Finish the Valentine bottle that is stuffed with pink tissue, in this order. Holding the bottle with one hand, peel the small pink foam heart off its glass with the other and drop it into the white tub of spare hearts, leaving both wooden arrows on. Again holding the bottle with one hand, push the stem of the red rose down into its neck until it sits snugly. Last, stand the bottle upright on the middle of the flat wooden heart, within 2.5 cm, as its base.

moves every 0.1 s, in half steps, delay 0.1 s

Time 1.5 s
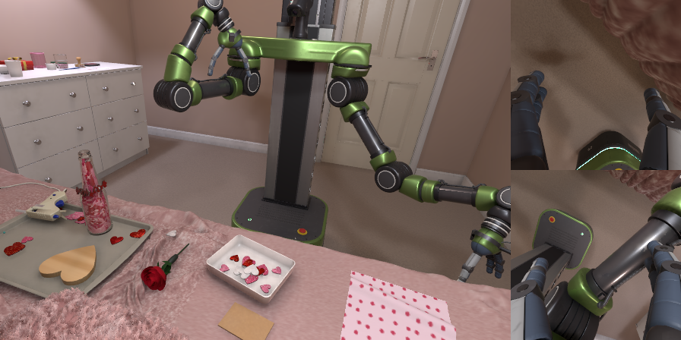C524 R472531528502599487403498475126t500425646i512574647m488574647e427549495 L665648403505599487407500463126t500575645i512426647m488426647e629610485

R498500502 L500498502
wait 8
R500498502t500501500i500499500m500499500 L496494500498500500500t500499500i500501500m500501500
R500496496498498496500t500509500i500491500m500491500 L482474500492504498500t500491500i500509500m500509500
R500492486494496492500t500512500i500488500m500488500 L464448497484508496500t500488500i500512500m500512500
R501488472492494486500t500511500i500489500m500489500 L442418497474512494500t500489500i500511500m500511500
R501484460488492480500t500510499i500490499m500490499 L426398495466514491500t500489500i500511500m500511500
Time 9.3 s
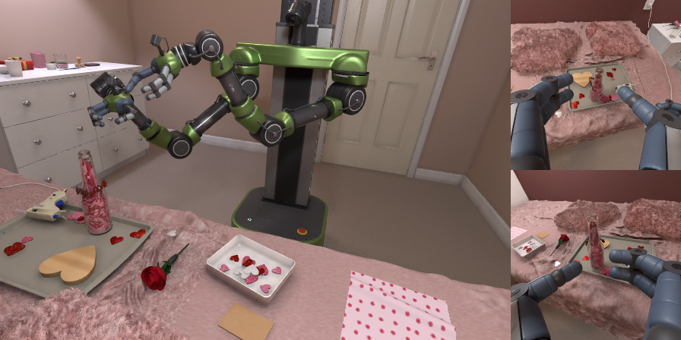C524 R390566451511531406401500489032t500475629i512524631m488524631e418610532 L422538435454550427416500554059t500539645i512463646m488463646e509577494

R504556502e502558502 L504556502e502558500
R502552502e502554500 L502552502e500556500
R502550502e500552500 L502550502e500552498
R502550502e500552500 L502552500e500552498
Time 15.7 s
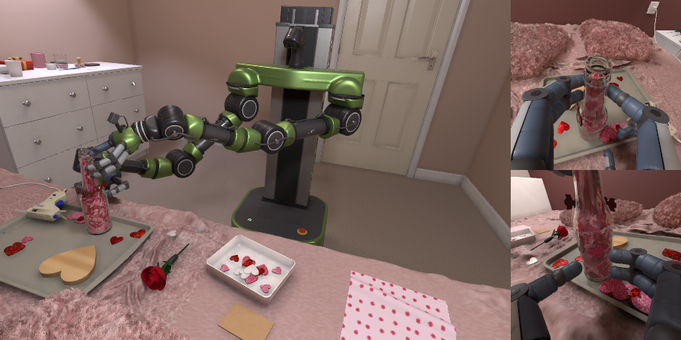C524 R393607418531509405405501469032t500475629i512524631m488524631e422624520 L398578405450537422416500554026t500522645i512479646m488477647e510578487

hold
hold
hold
hold
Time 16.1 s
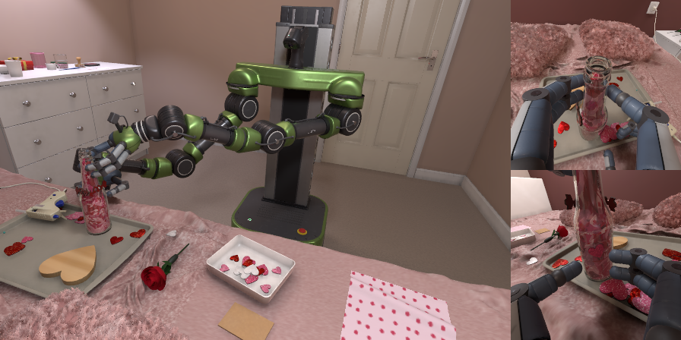C524 R393607418531509405405501469032t500475629i512524631m488524631e422624520 L398578405450537422416500554026t500522645i512479646m488477647e510578487

R504498490t500501499i500499499m500499499
R508498478t500505498i500496498m500496498
R511500470t500503499i500498499m500498499
R511500470t500506498i500495499m500495499
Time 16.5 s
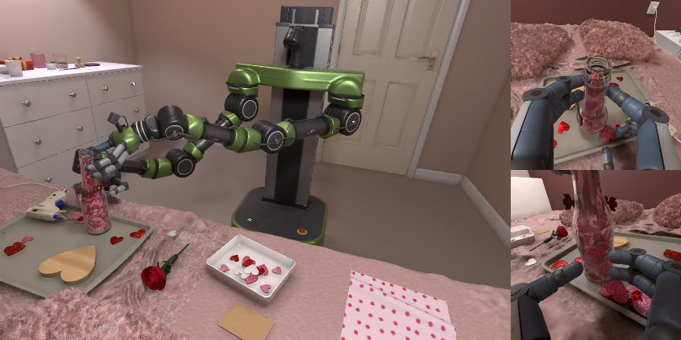C524 R394607415531509405405501469026t500478628i512521630m488521630e423622518 L398578405450537422416500554026t500522645i512479646m488477647e510578487

R508500476500498500500t500499501i500501501m500501501
R508498480 L504498504
R506498488t500497502
hold
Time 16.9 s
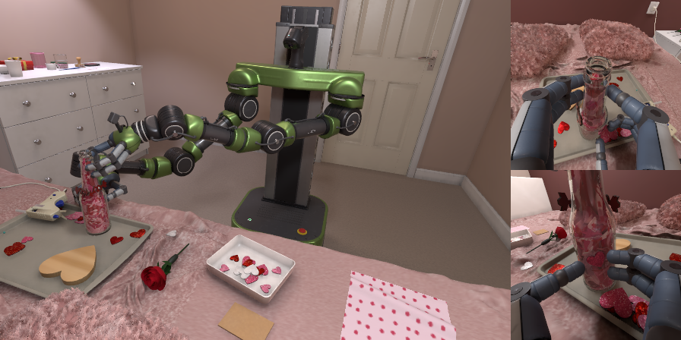C524 R395607411532509406405501468027t500478629i512522630m488522630e423619516 L398578406450537422416500554026t500522645i512479646m488477647e510579487

hold
hold
Rt500504500i500496500m500496500
R502496500t500505500i500495500m500495500
Rt500505500i500495500m500495500
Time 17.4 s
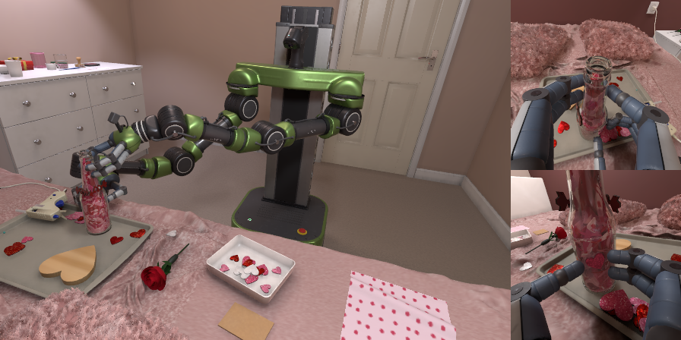C524 R395607411532509406405501468023t500480630i512519630m488519630e423619516 L398578406450537422416500554026t500522645i512479646m488477647e510579487

Rt500505500i500495500m500495500
Rt500500499i500501500m500495500
Ri500501500m500495500
Rt500499500m500495500
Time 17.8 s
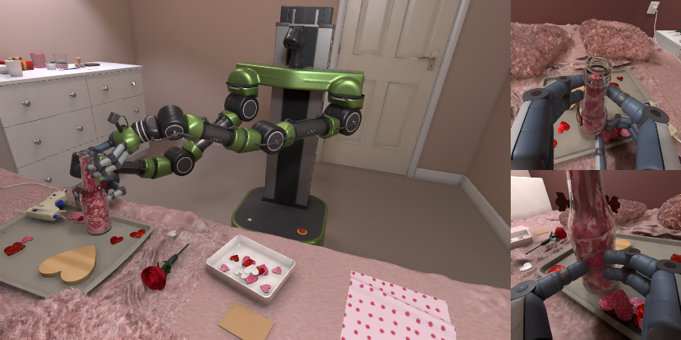C524 R395607411532509406405501468018t500481629i512518631m488514630e423619516 L398578406450537422416500554026t500522645i512479646m488477647e510579487

Rm500495500
Rm500495500 L504498502
Rm500495500
Rm500495500
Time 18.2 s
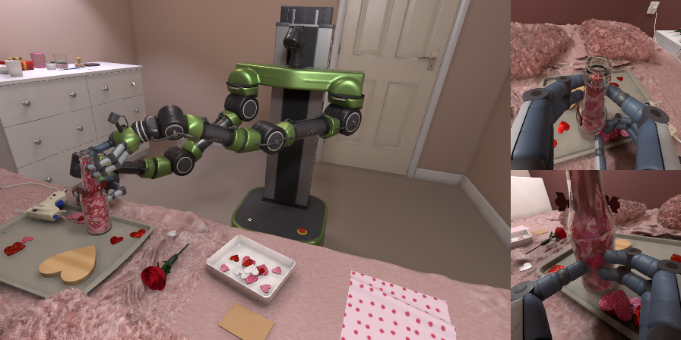C524 R395607411532509406405501468016t500481630i512518631m488509631e423619516 L398578406450537422416500554026t500522645i512479646m488477647e510579487

Rt500501499m500499500
Rt500504498i500498499m500499499
Rt500505497i500497499m500499498
Rt500504498m500498498
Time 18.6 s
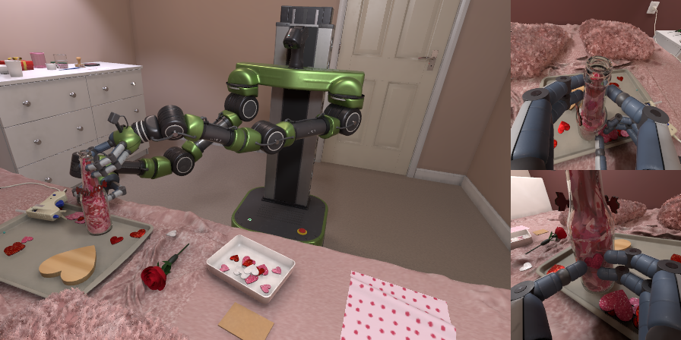C524 R395607411532509406405501468013t500482629i512517630m488508631e423619516 L398578405450537422416500554026t500522645i512479646m488477647e510579487

Rm500497498
Rt500501500
Rt500502500
hold
